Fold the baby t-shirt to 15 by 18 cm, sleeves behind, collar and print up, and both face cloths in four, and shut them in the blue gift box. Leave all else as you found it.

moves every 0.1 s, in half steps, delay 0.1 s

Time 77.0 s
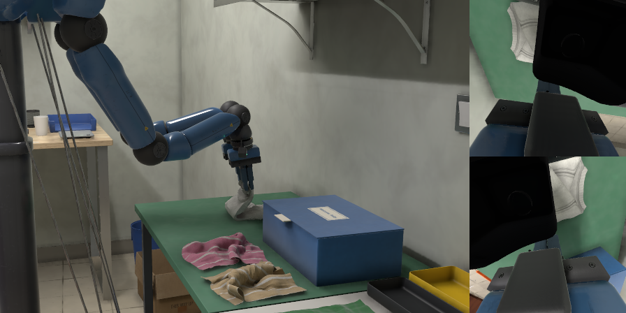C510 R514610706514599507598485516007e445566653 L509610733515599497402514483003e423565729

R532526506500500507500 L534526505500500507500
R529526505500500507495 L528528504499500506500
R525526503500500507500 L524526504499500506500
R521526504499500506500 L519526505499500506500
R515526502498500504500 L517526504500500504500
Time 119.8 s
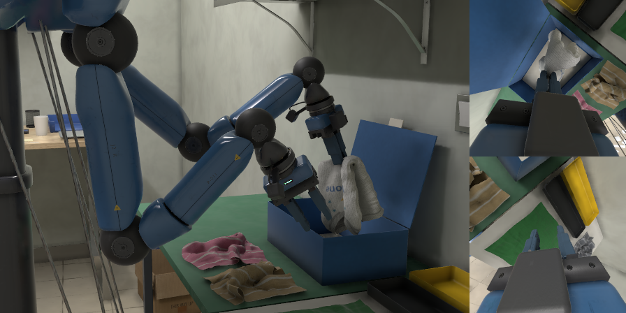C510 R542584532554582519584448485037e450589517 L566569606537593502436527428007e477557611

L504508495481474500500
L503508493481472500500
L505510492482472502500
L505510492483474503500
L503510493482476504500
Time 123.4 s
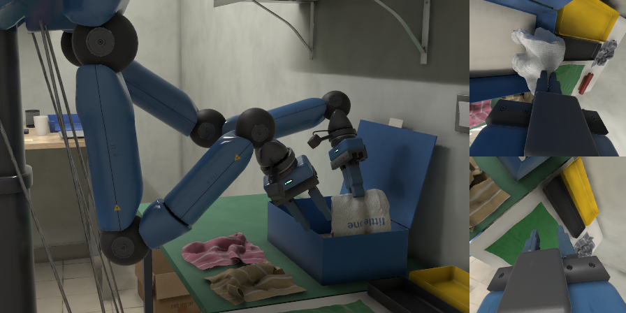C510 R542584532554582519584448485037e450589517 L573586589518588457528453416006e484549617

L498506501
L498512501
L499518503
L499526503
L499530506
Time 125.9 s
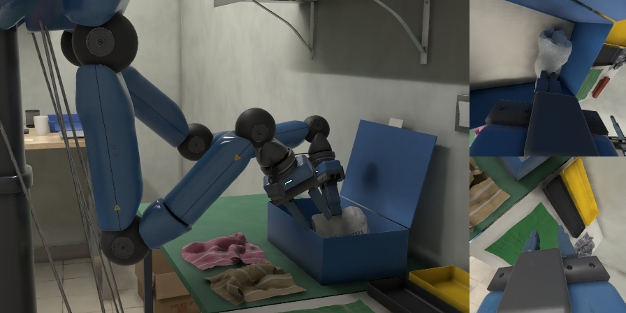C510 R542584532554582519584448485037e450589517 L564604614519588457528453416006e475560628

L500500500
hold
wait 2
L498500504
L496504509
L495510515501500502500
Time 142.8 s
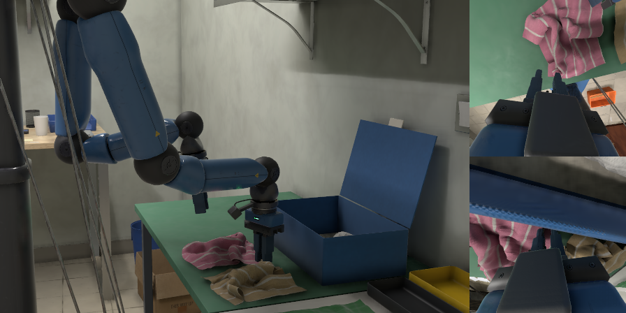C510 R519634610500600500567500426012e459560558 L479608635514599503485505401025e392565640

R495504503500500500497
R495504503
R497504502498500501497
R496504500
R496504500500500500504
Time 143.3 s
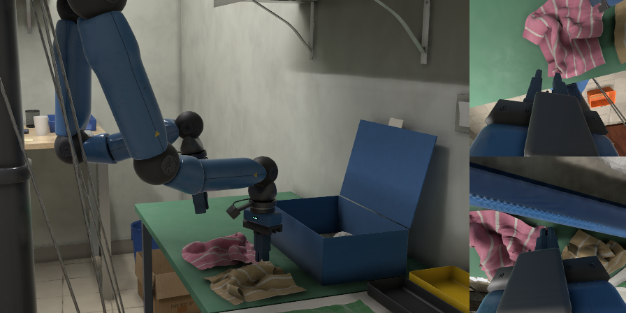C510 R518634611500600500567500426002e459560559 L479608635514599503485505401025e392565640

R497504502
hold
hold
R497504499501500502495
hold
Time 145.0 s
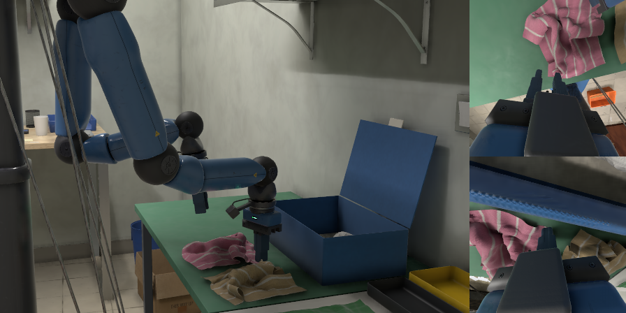C510 R518634611500600501567500426000e459560558 L479608635514599503485505401025e392565640

R500484500
R500484500500500500538
R500488500
hold
R500498500
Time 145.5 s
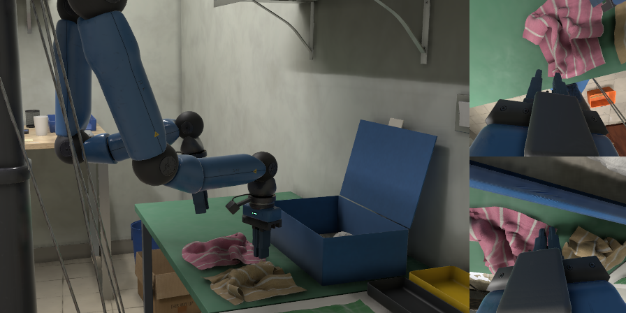C510 R518631611500600501567500426022e459560558 L479608635514599503485505401025e392565640

R500498500
hold
hold
hold
R500500500500506500500
R498500501500512500500
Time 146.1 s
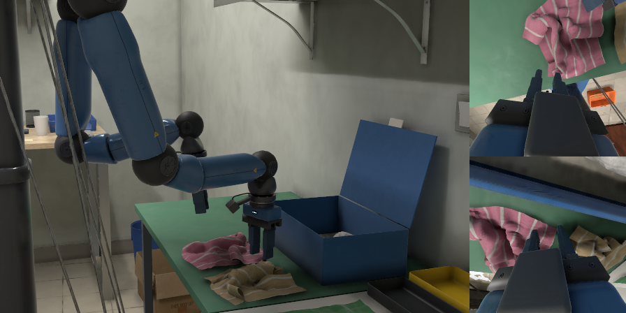C510 R518630611500600501567500425038e459560558 L479608635514599503485505401025e392565640

R497500502500518500500
R497500502500522500497
R498500504500526500500
R498502504500528500500
R498502501500528500500
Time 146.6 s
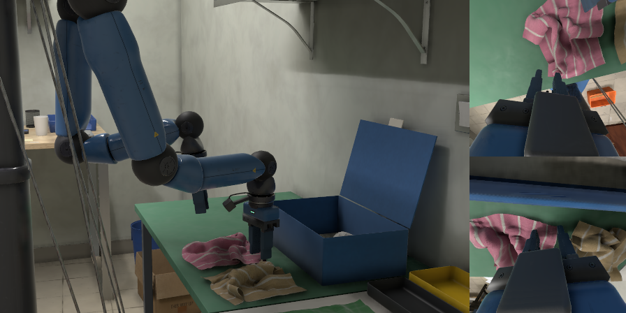C510 R517631611500600501550500413037e458560558 L479608635514599503485505401025e392565640

R498502501500526500500
R498504501500526500500
R498506501500526500500
R500512500500516500500
R500518500500506500495
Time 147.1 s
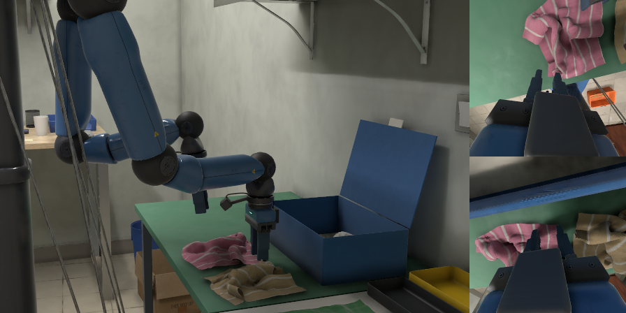C510 R517632612500600500527500404035e458560558 L479608635514599503485505401025e392565640

R500514500
R499504503500500500491
R498504504
R498504504500500500490
R498504504500500500497
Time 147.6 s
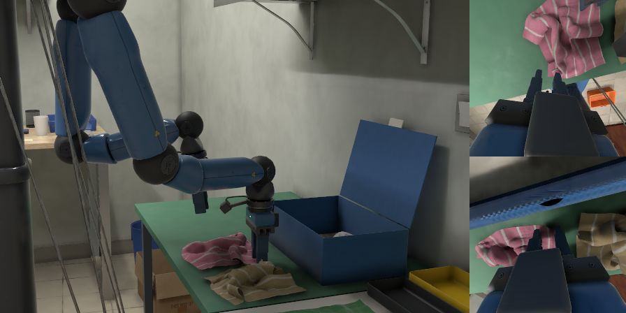C510 R517634612500600500526500403025e459559559 L479608635514599503485505401025e392565640

R498504504500500500495
hold
R498504504501498502496
hold
R498504504500500500497
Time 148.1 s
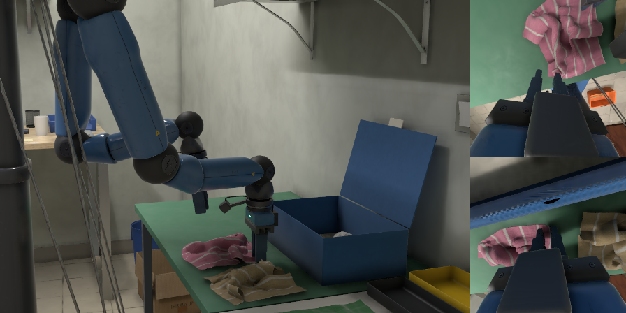C510 R516634613500600500526500403016e459559560 L479608635514599503485505401025e392565640

hold
R498504504500500500496
R498504504
R498504504500500500497
R499504506
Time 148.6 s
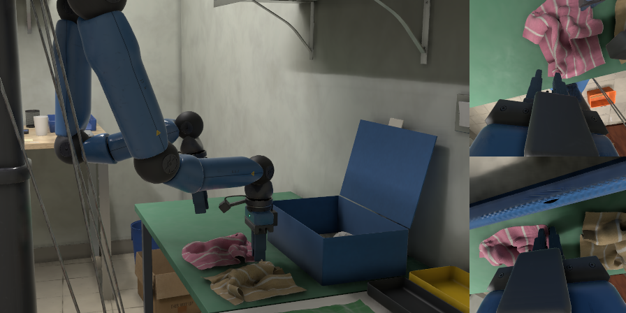C510 R516634614501600500525500403004e459559560 L479608635514599503485505401025e392565640

R499504506501498502497
hold
R498504501500500500504
R498504501500500500495
hold
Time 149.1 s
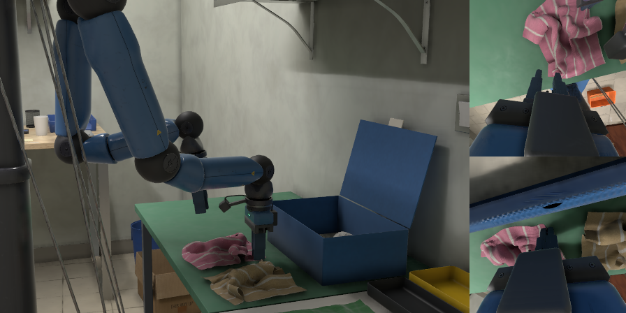C510 R516634615500600500525500403002e459559561 L479608635514599503485505401025e392565640

R498504501
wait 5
R499496498501502502500
R499486498500504504500
R500470496501506506500 L501500494498498501500
R502458492502510508500 L499500487498494501500
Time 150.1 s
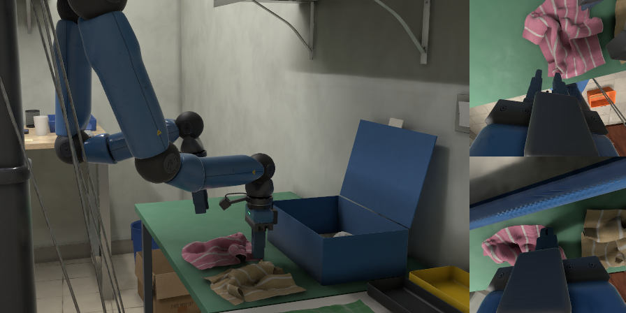C510 R516630615498600501523502403002e460559560 L479608635514599502486504401025e393565640

R501458486502512511500 L497502476499488503500
R502460485502512511500 L497504464498484504503
R504464483501512513500 L499508456498480504500
R506466480501514513500 L499512453498476504504
R507468477501512513500 L499514453495474503500
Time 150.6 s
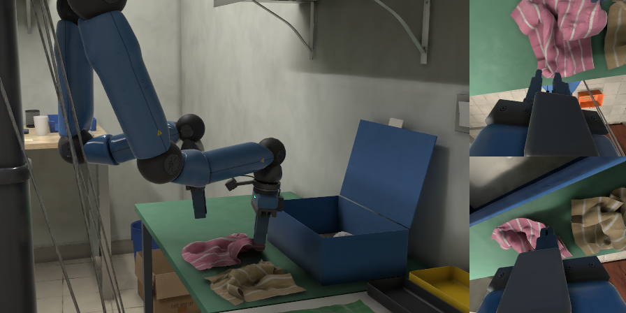C510 R517620610487599504510505401002e462559558 L478610625510599503502503400028e396565641

R509472473501512513500 L498516452495474503500
R511474472501512513500 L499518453496476505500
R511478472500512512500 L500520455496476505500
R508486479501510509500 L500522455496474505500
R505492485501506506500 L500522455496476505503
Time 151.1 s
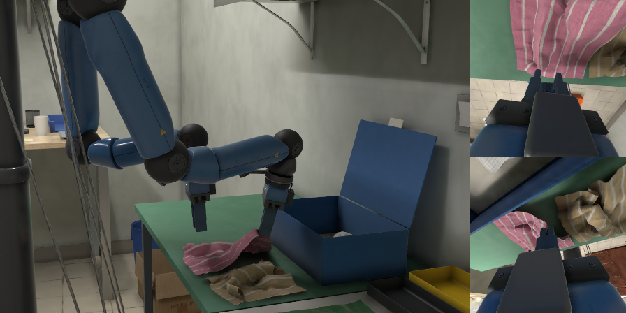C510 R519613603477597507499507400002e465558556 L478615612505600501527500404029e401565640

R503496493 L503524451498476504500
L505528450498474504504
R500498500498500501500 L508532453498474504500
L508536460498476504500
R500500500 L508538474498482504500
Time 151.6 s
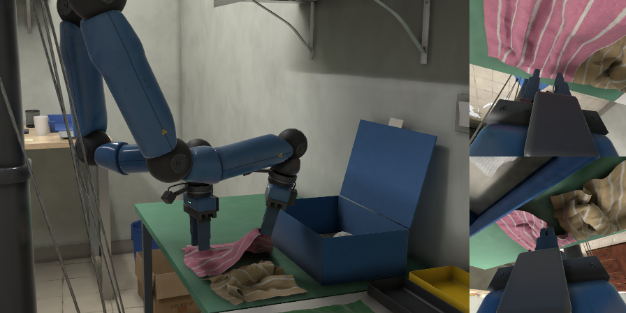C510 R520613602475597507498507400002e466558556 L480624599501600500549500413033e408565636

L503538489498488504500
L500530496498494501500
L499520498
L498510501
hold
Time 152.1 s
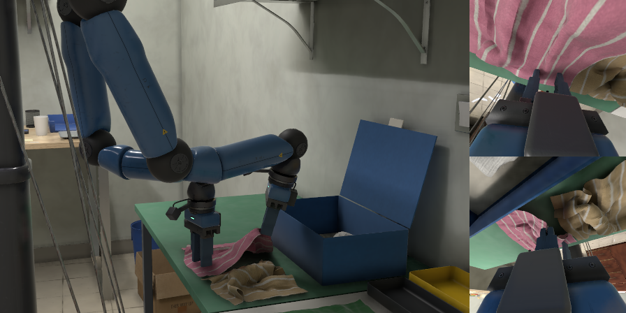C510 R520613602475597507498507400002e466558556 L480631598500600500554500416033e410565635

hold
hold
L500498493
L499498484500502500500
L500500477500504500500
L501500471500504500500
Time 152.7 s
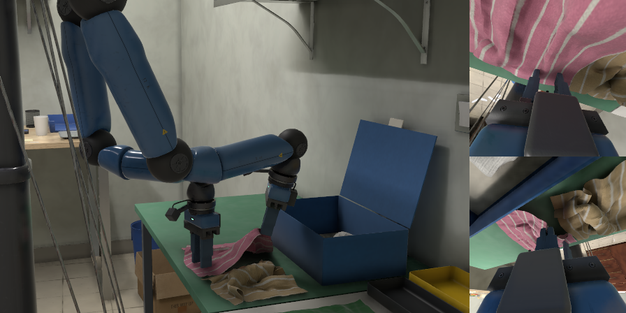C510 R520613602475597507498507400002e466558556 L480631596500600500553500415033e411564634

L501500471500504500500
L500502477500504500500
L498502482500504500500
L499502487500504500500
L500506493500504500500
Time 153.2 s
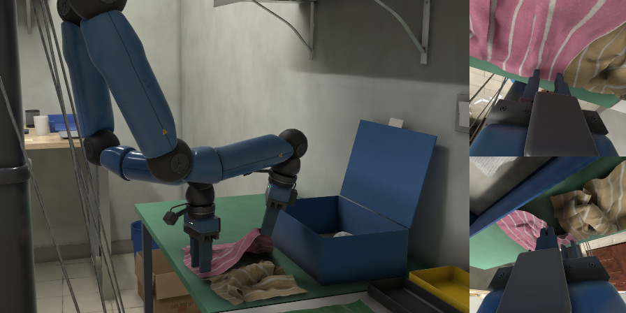C510 R520613602475597507498507400002e466558556 L480632589500600500550500413033e413564632

L501510497
L500512500
L498512501500500500497
hold
L498504504500500500494
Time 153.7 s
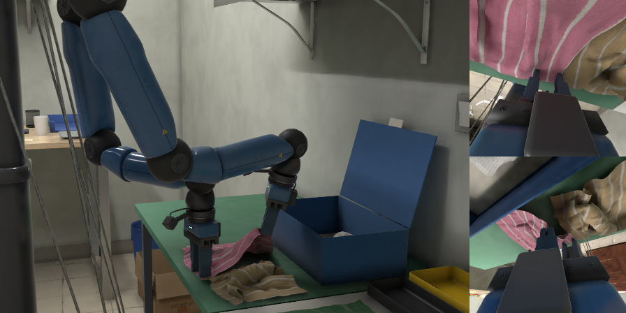C510 R520613602475597507498507400002e466558556 L480634588500600500548500413033e414564631

L496504505
L496504505500500500490
L496504505
L497504507501500502497
hold
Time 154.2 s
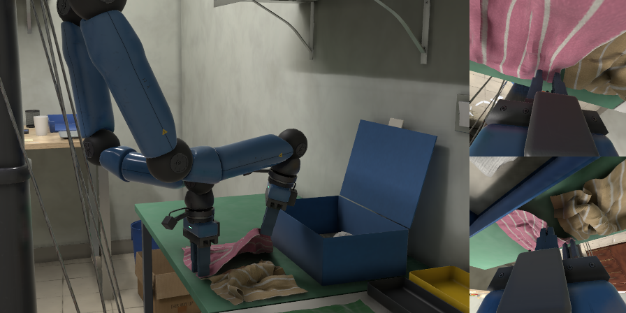C510 R520613602475597507498507400002e466558556 L480634589500600500548500412020e413564632

L498504504500500500497
L496504505
L497504507500500500497
L497504507
L496504505501500502496
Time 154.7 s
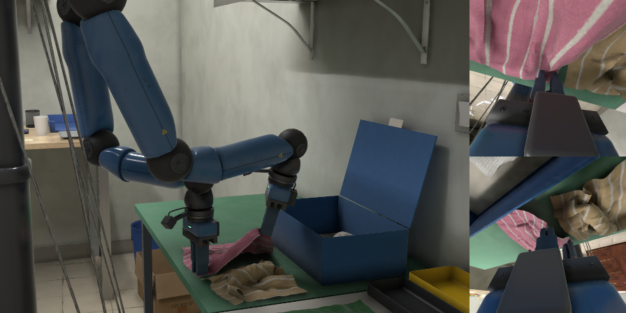C510 R520613602475597507498507400002e466558556 L480634590500600500548500412014e412564632

L496504505
L496504505500500500497
L497504507
L496504505
L496504505
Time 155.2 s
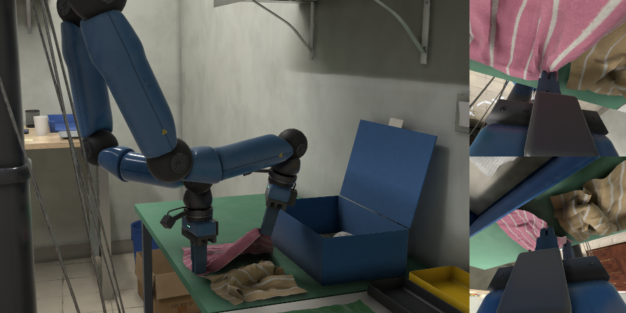C510 R520613602475597507498507400002e466558556 L479634591500600500548500412004e411564633

hold
L498504504
L498504504501500502495
hold
hold
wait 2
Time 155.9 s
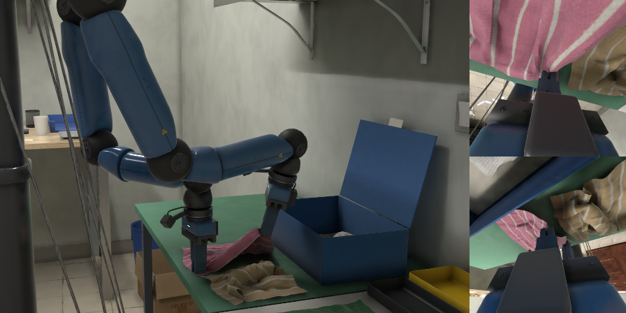C510 R520613602475597507498507400002e466558556 L479634591500600500548500412002e411564633

hold
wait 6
R500498500502502499500 L498500504
R501496502 L498496504502502499500
R501494502501504497500 L497490507501506497500
R501490502501506497500 L495482510501510497500
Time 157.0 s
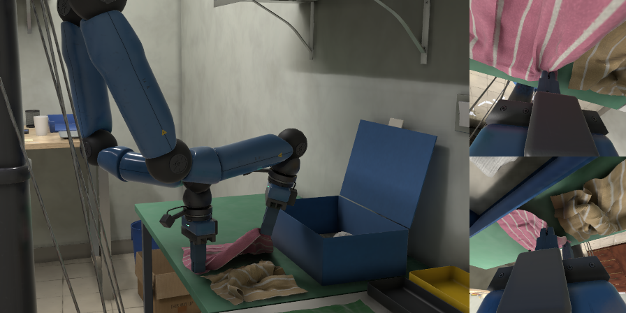C510 R520612602476597508496507400002e466558556 L478633592501600500546500411002e410565634

R501486502501508497500 L495474515502514496500
R502482503502510496500 L494468518502518496500
R502480503504512495500 L492464521502522496500
R501480502504514495500 L491460524503524493500
R501478502503514493500 L490458530503524493500
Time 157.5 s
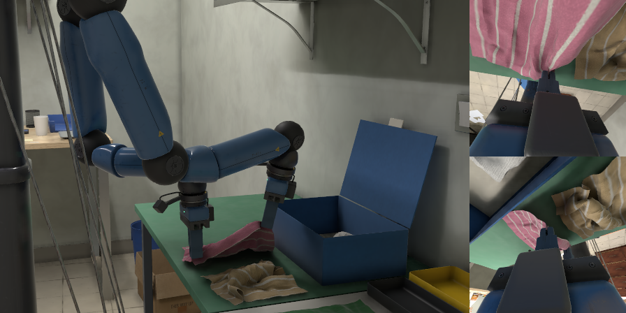C510 R520607603481597513486510401002e464559554 L477624598505600501529500404002e404565637

R499476503503516493500 L489456532503526493500
R498478501503516493500 L490458534503528493500
R498478501503518493500 L490460537503528493500
R497478502501520494500 L491460539506530494500
R493478500501522494500 L490460541509534495500
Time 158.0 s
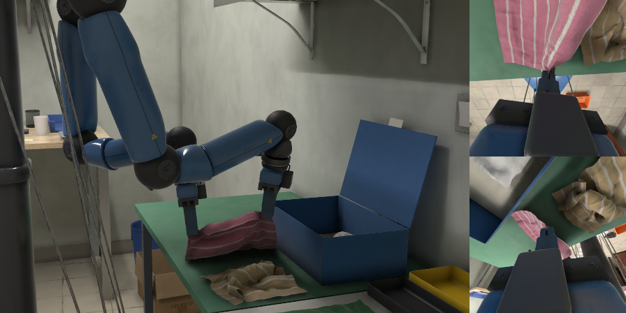C510 R520601604490598517471514405002e460561552 L474612608512599502503502400002e396565642

R490480499501524494500 L491462543509536495500
R490480499501524494500 L492462545506536494500
R487478498501524494500 L493462549506534494500
R486478499500524493500 L494462551507534493500
R481480500500524493500 L495464550507536493500
